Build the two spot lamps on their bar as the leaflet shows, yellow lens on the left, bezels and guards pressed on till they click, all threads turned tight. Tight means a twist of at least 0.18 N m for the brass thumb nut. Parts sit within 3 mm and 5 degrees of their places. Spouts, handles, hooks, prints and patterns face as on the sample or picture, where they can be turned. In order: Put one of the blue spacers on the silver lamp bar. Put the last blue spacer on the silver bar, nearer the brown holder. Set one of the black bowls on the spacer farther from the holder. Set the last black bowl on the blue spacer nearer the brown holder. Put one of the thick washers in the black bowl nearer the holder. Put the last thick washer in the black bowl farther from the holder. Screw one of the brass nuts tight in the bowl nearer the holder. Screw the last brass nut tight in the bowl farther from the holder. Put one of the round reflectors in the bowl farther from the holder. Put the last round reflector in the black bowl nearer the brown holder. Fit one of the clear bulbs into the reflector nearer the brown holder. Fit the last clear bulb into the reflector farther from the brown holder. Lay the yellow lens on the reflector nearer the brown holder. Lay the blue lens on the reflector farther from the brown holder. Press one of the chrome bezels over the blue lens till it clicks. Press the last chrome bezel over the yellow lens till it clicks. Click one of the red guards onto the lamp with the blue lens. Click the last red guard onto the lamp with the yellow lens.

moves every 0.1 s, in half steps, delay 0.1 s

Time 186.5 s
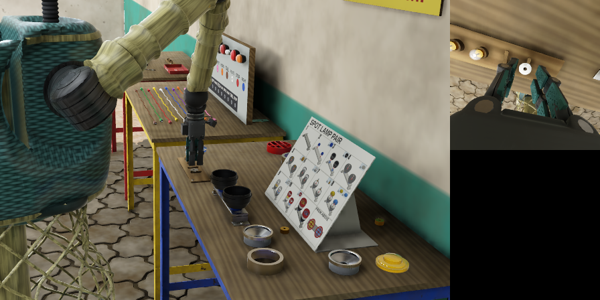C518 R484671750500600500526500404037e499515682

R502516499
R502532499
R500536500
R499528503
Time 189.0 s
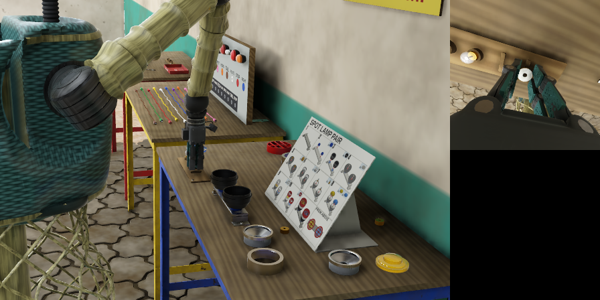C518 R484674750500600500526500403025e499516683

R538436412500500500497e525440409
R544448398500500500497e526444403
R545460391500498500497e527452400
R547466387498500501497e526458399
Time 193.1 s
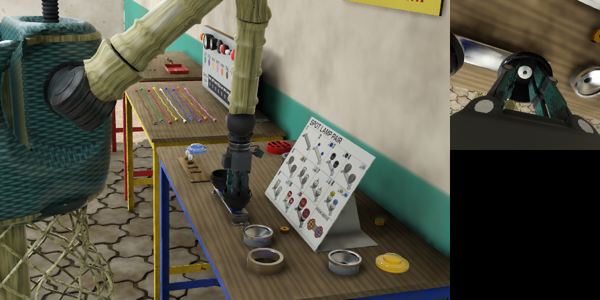C518 R521669659500600500527500404029e517498618

R500466500e493486451
R502452499e487480439
R503444498e484478429
R516436491499498498500e484482406
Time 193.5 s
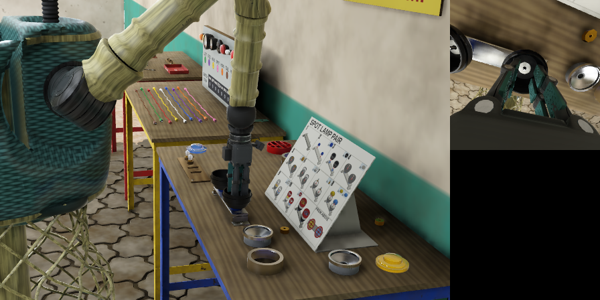C518 R521661659500600500526500404029e515495609

R532438480499494498512e486492393
R557466462500490500500
R576502451500488500500
R585534446500486500500e533550431
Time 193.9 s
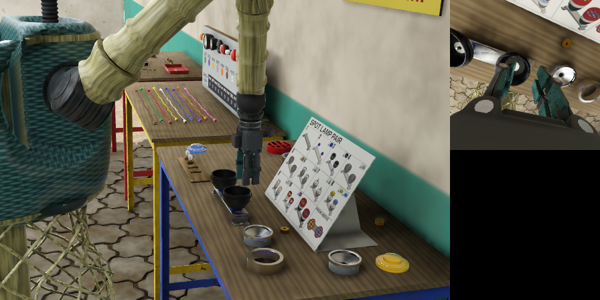C518 R529651653500600500532500405041e513494588

R583550447500484500500e540560444
R577560448499484498500e541562459
R571562454499486498500
R556558464499490498500
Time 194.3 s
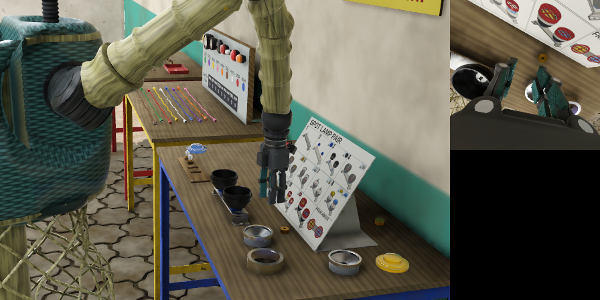C518 R547662641500600500542501409041e521506575

R541550475499494498500
R524536485
R511524491e513518502
R503514496e507510501
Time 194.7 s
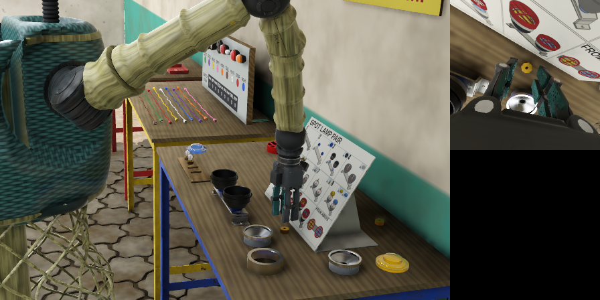C518 R555672636500600500546500411041e526515573

Re502502503
hold
R499498503
hold
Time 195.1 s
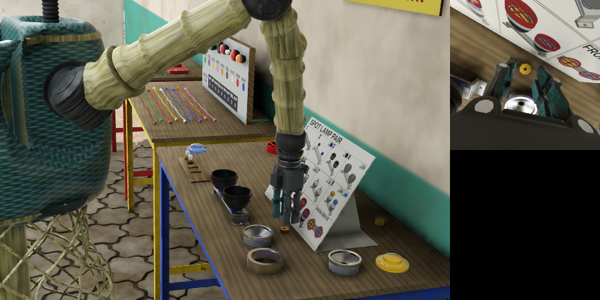C518 R555673636500600500546500411041e527516573

hold
R500510500
R500522500
R500532500
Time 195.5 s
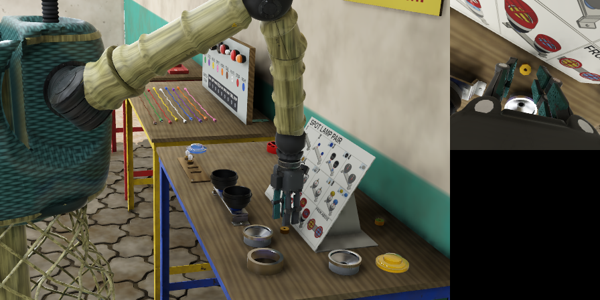C518 R555674636500600500546500411041e528516574

R502532499
R500526500
R497518499
hold
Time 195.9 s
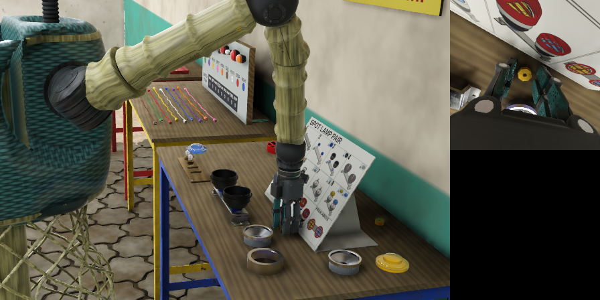C518 R555681635500600500546500411041e531520578

R498502501
hold
R500500500500500500478
hold
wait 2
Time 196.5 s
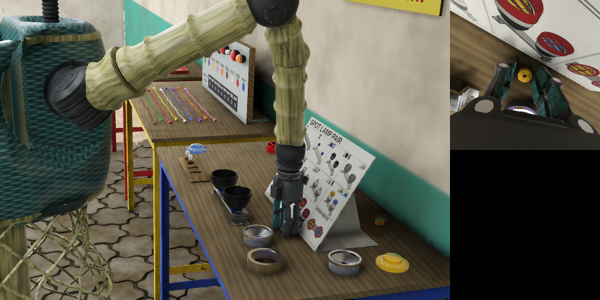C518 R555681635500600500546500411041e531520579

hold
hold
hold
hold
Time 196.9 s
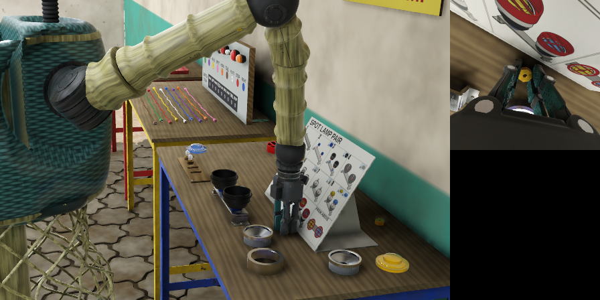C518 R555681635500600500546500411022e531520579

hold
R498498501500500500496
hold
hold
R500500500
Re501506490
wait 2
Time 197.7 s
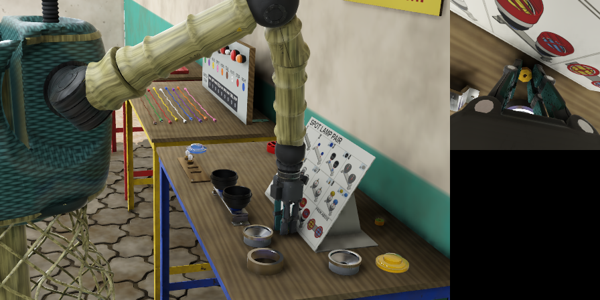C518 R555681635500600500546500411022e531520578

R499480503
R496458505
R490444510
R485442518500496500500e476470481
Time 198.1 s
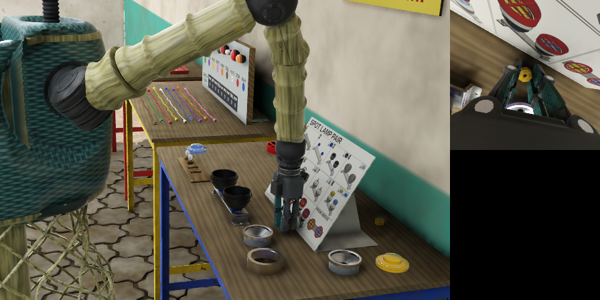C518 R555677636500600500546500411022e529518576

R485450522500472500500e482484476
R483462523500448500500e489498472
R483470523500436500500e494504473
R481472527500434500500e497506479
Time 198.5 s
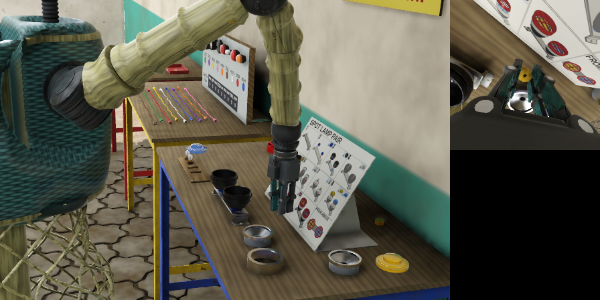C518 R552667640500600500562500422022e525514571

R477474529500434500500e498506485
R475478530500434500500e501506490
R476480531500434500500e503508494
R476482531500434500500e504508495
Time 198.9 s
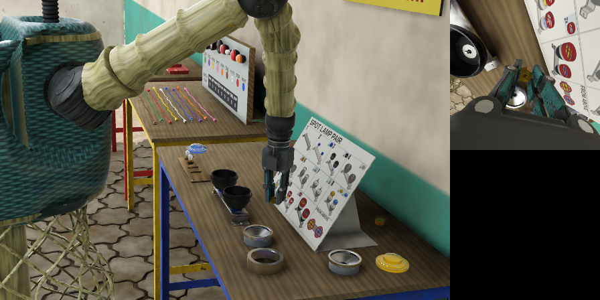C518 R548662645500600500589500455022e525515568

R476484531500434500500e504508500
R475484532502434499500e505506502
R475486532502434499500e506508503
R475488532500434500500e507508508
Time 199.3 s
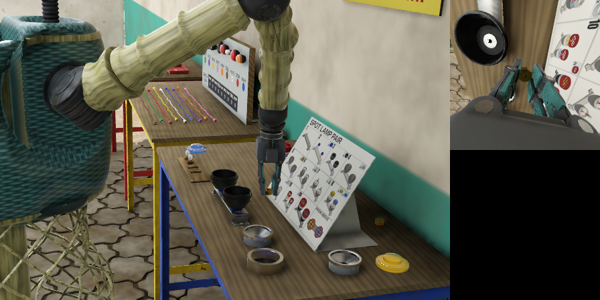C518 R542658653500600500600500510022e526516568

R475488532500434500500e508508510
R473488533500434500500e509508511
R473490533500434500500e510508513
R473492533502434499500e509508516
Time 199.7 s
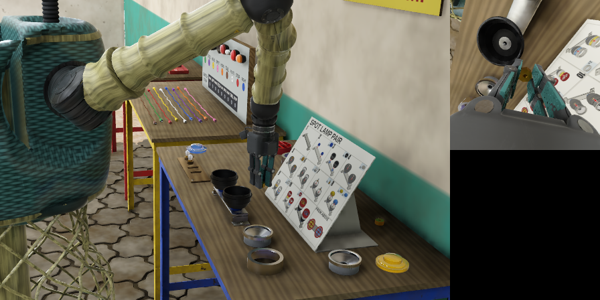C518 R537655660500600500583500556022e527517570

R475492534502434499500e510508517
R475492534500434500500e511508519
R473494533500434500500e512510521
R473494533502434499500e509508520
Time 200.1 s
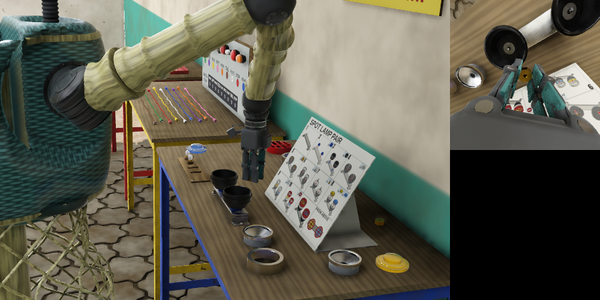C518 R531654667500600500546500589022e530519574

R473494533502434499500e509508520
R473496533500434500500e511510524
R473496533499434498500e511510528
R474496535500434500500e511508528
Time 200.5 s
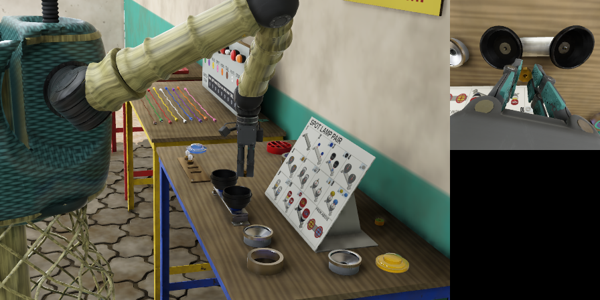C518 R525653674500600500498500600022e532521580

R474496535500434500500e510510526
R473496533500434500500e509510529
R473498533500434500500e509510529
R474498535502434499500e509510529
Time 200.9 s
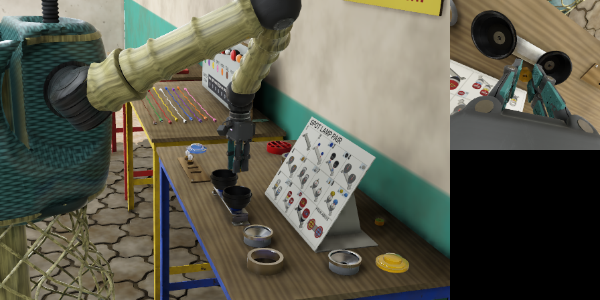C518 R520652682500600499451501587022e534522586

R474502535502434499500e510512531
R473504533500436500500e510512535
R473512533500452500500e509514541
R473520533500472500500
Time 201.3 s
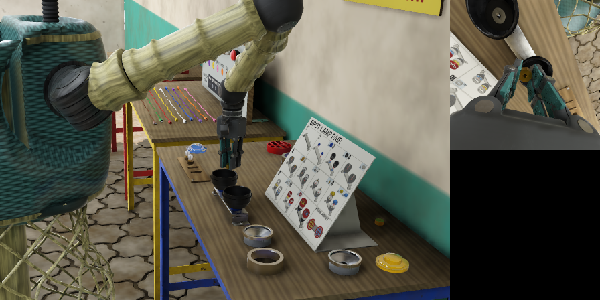C518 R514652689500600500415500553022e536525594

R481526524500488500500
R491524512
R497516504
hold
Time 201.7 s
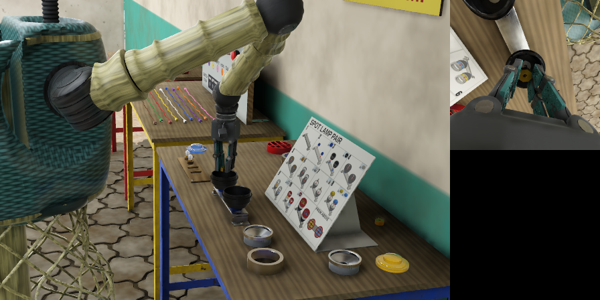C518 R510657694500600499409500542022e538527602

hold
hold
R498514501
R499530503
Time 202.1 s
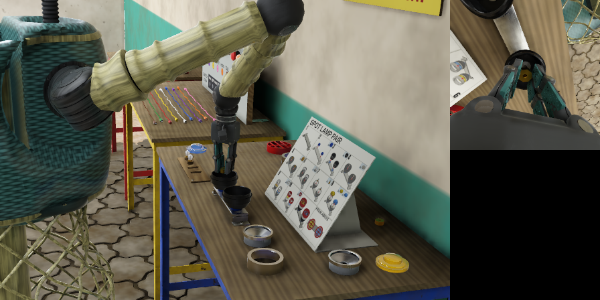C518 R510658694500600500409500542022e538527602

R500536504e511524517
R498532505
R499526503
R498518501
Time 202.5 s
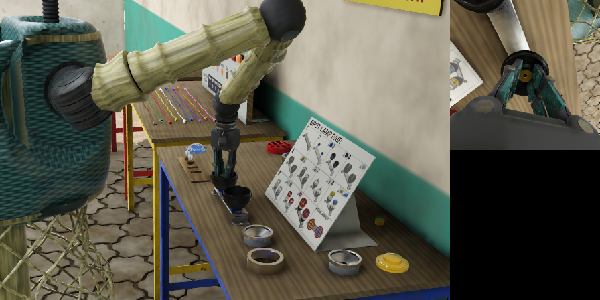C518 R510665695500600500409500542022e540532606

R498514501
R500512500
hold
R499502498
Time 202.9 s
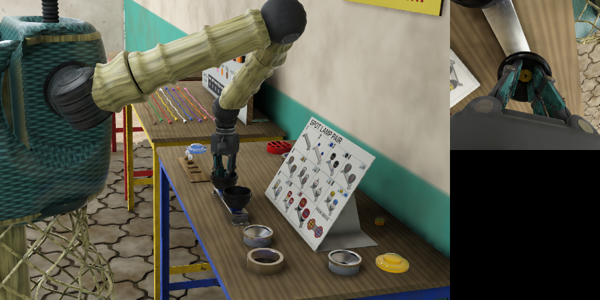C518 R510669695500600500409500542022e540533608

hold
hold
R500502500501524502500
R500500500501552502500
R498500501501576502500e483466528
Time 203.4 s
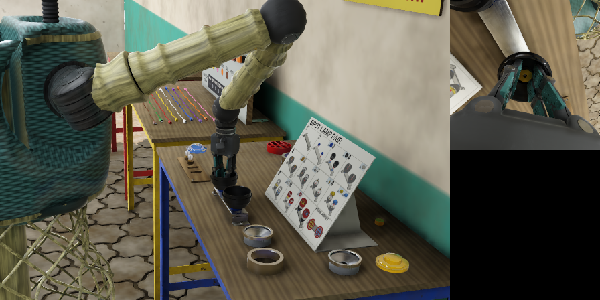C518 R510669695500600500415500552022e540533608

R498500501499594503500
R498500501498602501500
R500500500498602501500
R500500500501602502500
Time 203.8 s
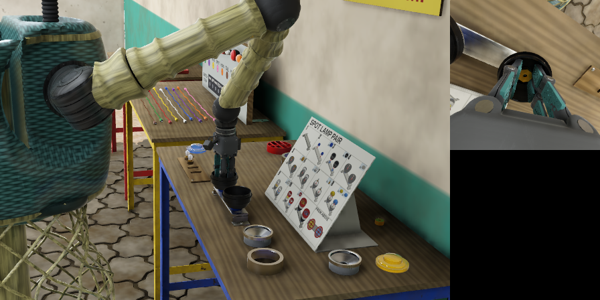C518 R510669695500600500468500595022e537526613

R500500500501602502500e486482517
R500500500498604501500
R500500500498606501500e487482518
R500500500498606501500
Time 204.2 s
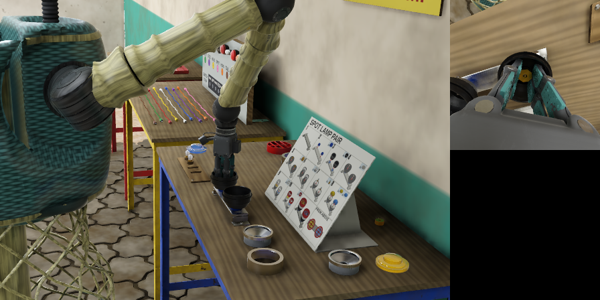C518 R510669695500600500542500591022e534521618

R500500500499606503500
R500500500499608503500e481474527
R500500500498608501500e480474530
R500500500498606501500
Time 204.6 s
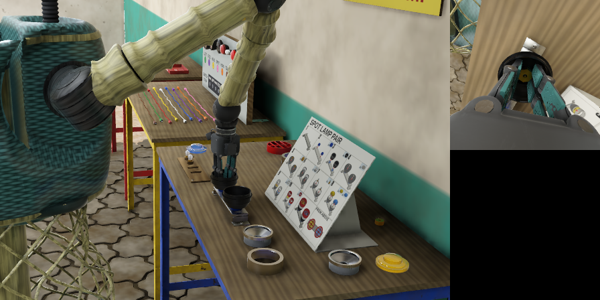C518 R510669695500600501594500533022e530516623

R500500500498608501500e471470539
R500500500498612501500
R500500500499614503500
R500500500499616503500e456466552
